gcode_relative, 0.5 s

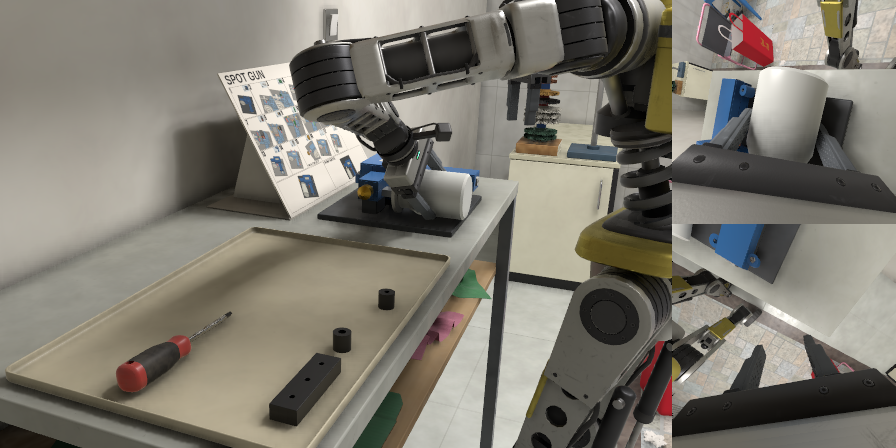R 329 -229 171, 0 0 -100, 88 -48 0, 54. L 344 50 62, -12 -68 -72, -25 72 -64, 83. Base. Camera -328 1050 391, 64 -70 -31, -74 -68 1

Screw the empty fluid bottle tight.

T2 G91 G1 X0.2 Y-0.8 Z0.2 A21.7 B7.4 C1.5 S79.2
